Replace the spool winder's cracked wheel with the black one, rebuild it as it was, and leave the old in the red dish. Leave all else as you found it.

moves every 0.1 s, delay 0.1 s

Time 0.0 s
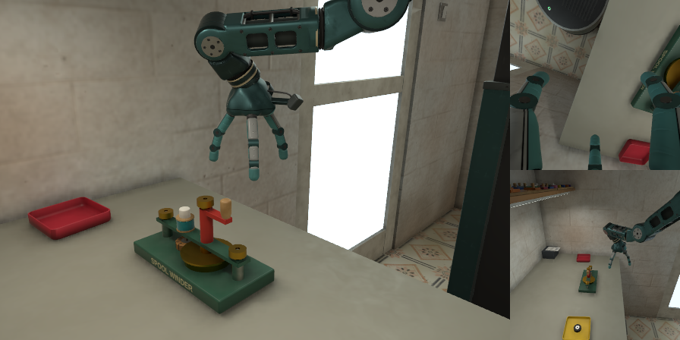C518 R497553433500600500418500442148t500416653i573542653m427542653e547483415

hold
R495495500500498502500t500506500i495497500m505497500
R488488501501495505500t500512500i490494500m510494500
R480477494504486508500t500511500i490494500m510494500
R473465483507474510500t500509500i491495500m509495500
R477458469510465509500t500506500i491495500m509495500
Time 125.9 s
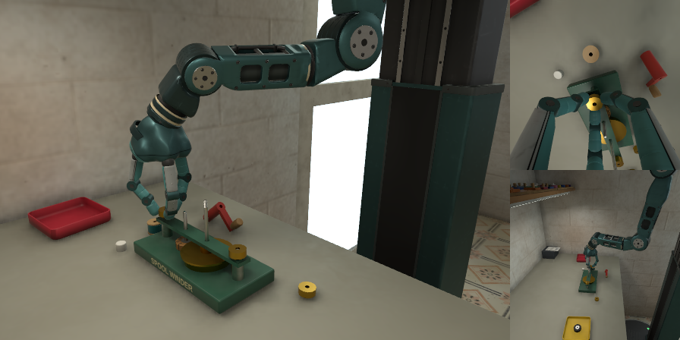C518 R461566402500600500599500510021t500481652i516509652m484509652e541498423

R499498500500502500500t500499500i501500500m499500500
R499498500500524500500t500498500i501501500m499501500
R500499500500539500500t500498499i502501499m498501499
R500500500500549500500t500497500i502501500
R500501500500557499500t500498500i502501500m498501499
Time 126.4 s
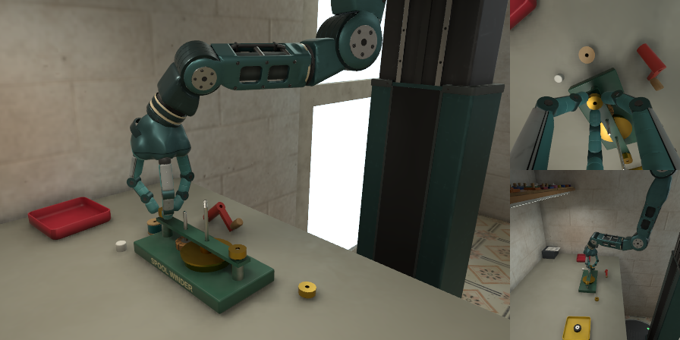C518 R461565402500600500590500457027t500478652i519511652m482510651e538498421

R499500500500562500500
R499500499501563500500t500499500i502501500m498501501
R499500499501563500500
R500500499500563499500i500500501m498501501
R500500500500564499500t500504500i496498500m503498500
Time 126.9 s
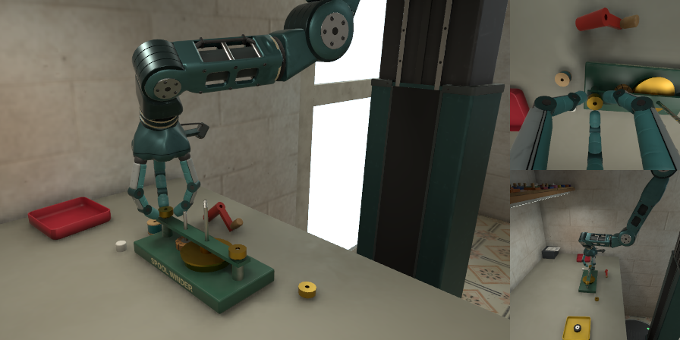C518 R461565402499600500512500401031t500476652i520512652m480512652e521492412

R500499501500563499500m504498500
R500500501500548499500t500504500i495497499
R500501500500524499500t500499500i496497500m504498500
R500501500500491500500i500500501m504498500
R500501500500461500500t500502499i497498498m503498498
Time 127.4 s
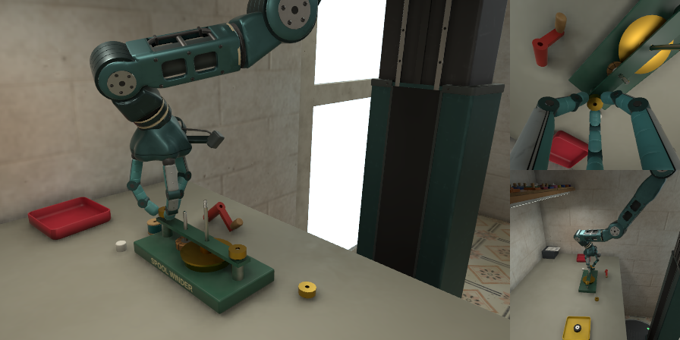C518 R461566402500600500461500408024t500478652i517510653m484509653e511487410

R501501500500442500500t500507498i492496496m506496497
R501501500500436500500t500510496i488493493m510494494
R501500500500436500500
R501500500500436501500
R501500500500436501500t500507497
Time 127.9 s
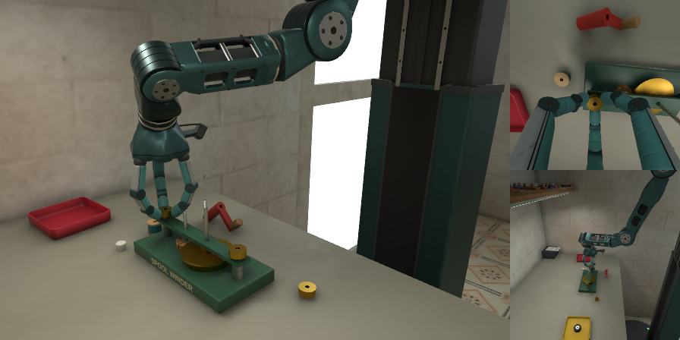C518 R461566402501600500555499417020t500481651i516509652m485509651e528495416

R501500501500436501500
R501499501500440501500
R500499501500446501500
R500500501499452501500
R499499501499469501500
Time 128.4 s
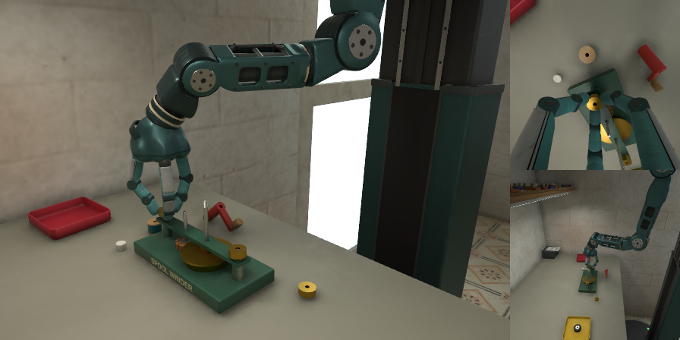C518 R461566402501600500600499508020t500481652i516509652m485509651e540498423

R499499501499487501500
R499499500500497501500
hold
hold
R499498501t500506498i491496496m508496496
R499497501500503500500t500502499i497498499m503498499
